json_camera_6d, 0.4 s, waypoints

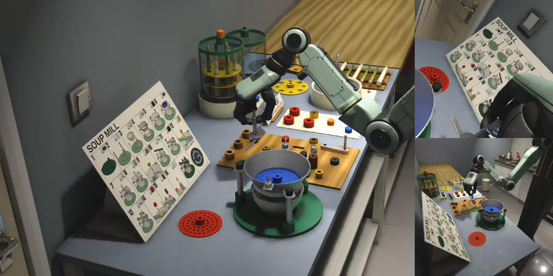R 129 -40 1818, 2 87 49, -98 11 -15, 1, tips 22 40 129, 25 66 131, 8 54 75, -14 52 67. Base. Camera 1059, -6 -87 -49
{"arm": {"position": [0.129, -0.040, 1.818], "rotation": [0.182, 0.481, -0.858, -0.983, 0.110, -0.147], "gripper": 0.001, "thumb": [0.022, 0.040, 0.129], "index": [0.025, 0.066, 0.131], "middle": [0.008, 0.054, 0.075], "ring": [-0.014, 0.052, 0.067]}, "base": [0.000, 0.000, 0.000]}

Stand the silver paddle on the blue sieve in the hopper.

{"arm": {"position": [0.125, -0.025, 1.726], "rotation": [0.233, 0.466, -0.854, -0.972, 0.127, -0.196], "gripper": 0.000, "thumb": [0.023, 0.046, 0.126], "index": [0.026, 0.061, 0.128], "middle": [0.008, 0.053, 0.076], "ring": [-0.014, 0.052, 0.067]}, "base": [0.000, 0.000, 0.000]}
